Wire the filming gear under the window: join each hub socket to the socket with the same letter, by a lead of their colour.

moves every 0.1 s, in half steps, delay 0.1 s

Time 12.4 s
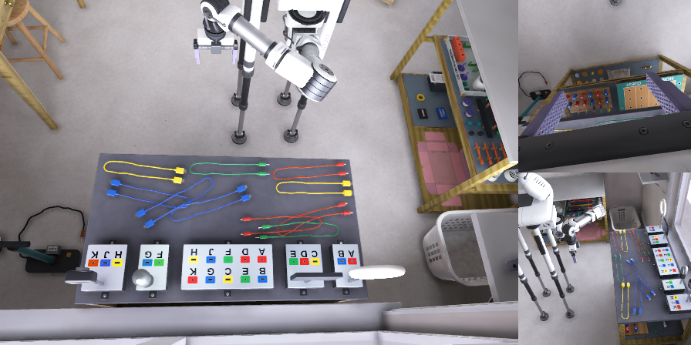C567 R491744458500600500600500509110e567705413

hold
R500496500
R500486500e500486500
R500472500e500470500
R500458500e500458500
R500450500e500454502
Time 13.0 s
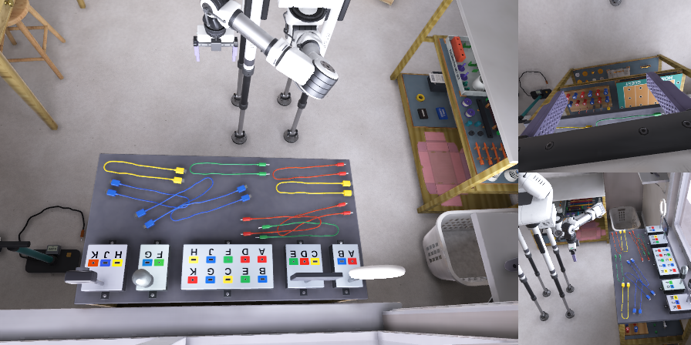C567 R491738458500600500600500509110e568700413

R500450500e498456502
R500456500e498460500
R500460500e500460500
R500460500e500460500
R500460500e500460500
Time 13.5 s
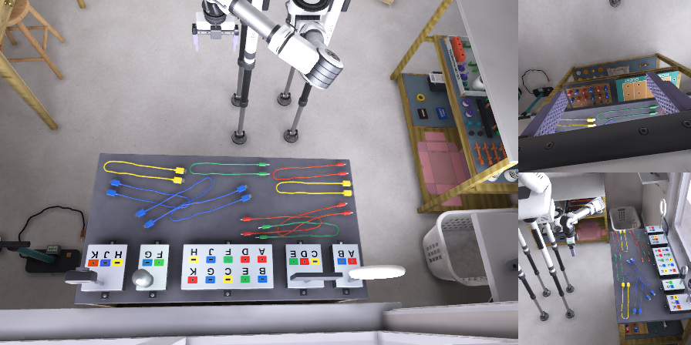C567 R491725458500600500600500509110e567688413

R500462500e500460500
R500462500e500460500
R500462500e500460500
R500462500e500460500
R500464500e500462498
